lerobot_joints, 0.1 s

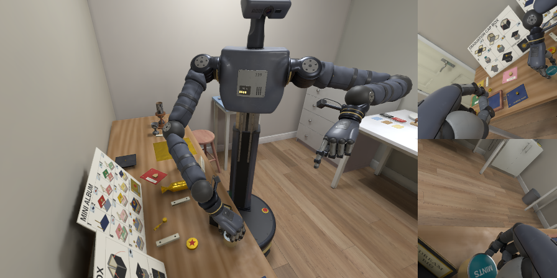R joints 46 17 -64 61 80 -53 -56, 553 -23 38, 0 0 -100, 16 99 0, 31, tips 15 14 124, 15 75 125, 6 44 70, -10 40 62, -21 40 56. L joints 42 82 -43 134 66 -50 12, 453 259 333, 24 4 -97, -75 64 -16, 0, tips 33 -78 95, 29 -110 121, 5 -40 64, -9 -38 59, -21 -38 54. Torso joints 786. Base. Camera 1036 -13 711, -85 -17 -49, -19 98 0
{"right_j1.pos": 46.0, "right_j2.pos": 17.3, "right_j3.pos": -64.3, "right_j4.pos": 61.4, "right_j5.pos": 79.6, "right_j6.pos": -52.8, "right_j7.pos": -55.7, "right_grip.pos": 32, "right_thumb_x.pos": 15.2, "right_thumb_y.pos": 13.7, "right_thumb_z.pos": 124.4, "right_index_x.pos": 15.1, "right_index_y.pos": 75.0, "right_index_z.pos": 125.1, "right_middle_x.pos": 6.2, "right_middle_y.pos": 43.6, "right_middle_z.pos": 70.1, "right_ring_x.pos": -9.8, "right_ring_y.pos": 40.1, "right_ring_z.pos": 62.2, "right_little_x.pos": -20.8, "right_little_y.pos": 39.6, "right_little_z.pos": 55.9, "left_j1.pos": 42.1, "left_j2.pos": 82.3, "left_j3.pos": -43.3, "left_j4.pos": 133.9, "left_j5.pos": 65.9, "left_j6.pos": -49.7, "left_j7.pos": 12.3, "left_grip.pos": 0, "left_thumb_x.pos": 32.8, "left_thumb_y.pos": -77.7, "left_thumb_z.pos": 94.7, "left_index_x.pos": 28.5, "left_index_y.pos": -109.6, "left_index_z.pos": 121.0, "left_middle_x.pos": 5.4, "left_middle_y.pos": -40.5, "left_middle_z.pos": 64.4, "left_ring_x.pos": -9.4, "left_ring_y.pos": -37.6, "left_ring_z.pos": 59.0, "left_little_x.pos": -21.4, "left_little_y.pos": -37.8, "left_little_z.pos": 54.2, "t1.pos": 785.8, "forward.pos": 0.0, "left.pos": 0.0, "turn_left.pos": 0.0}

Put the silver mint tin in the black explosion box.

{"right_j1.pos": 46.6, "right_j2.pos": 17.9, "right_j3.pos": -65.0, "right_j4.pos": 62.5, "right_j5.pos": 79.9, "right_j6.pos": -52.9, "right_j7.pos": -54.7, "right_grip.pos": 17, "right_thumb_x.pos": 16.1, "right_thumb_y.pos": 29.3, "right_thumb_z.pos": 122.4, "right_index_x.pos": 16.9, "right_index_y.pos": 59.6, "right_index_z.pos": 122.3, "right_middle_x.pos": 6.2, "right_middle_y.pos": 43.6, "right_middle_z.pos": 67.1, "right_ring_x.pos": -9.8, "right_ring_y.pos": 40.1, "right_ring_z.pos": 59.2, "right_little_x.pos": -20.8, "right_little_y.pos": 39.6, "right_little_z.pos": 54.0, "left_j1.pos": 42.0, "left_j2.pos": 82.3, "left_j3.pos": -43.4, "left_j4.pos": 133.9, "left_j5.pos": 65.7, "left_j6.pos": -49.6, "left_j7.pos": 12.4, "left_grip.pos": 0, "left_thumb_x.pos": 32.8, "left_thumb_y.pos": -77.6, "left_thumb_z.pos": 94.7, "left_index_x.pos": 28.4, "left_index_y.pos": -110.2, "left_index_z.pos": 120.9, "left_middle_x.pos": 5.4, "left_middle_y.pos": -40.4, "left_middle_z.pos": 64.4, "left_ring_x.pos": -9.4, "left_ring_y.pos": -37.5, "left_ring_z.pos": 58.9, "left_little_x.pos": -22.0, "left_little_y.pos": -38.0, "left_little_z.pos": 54.0, "t1.pos": 786.7, "forward.pos": 0.0, "left.pos": 0.0, "turn_left.pos": 0.0}
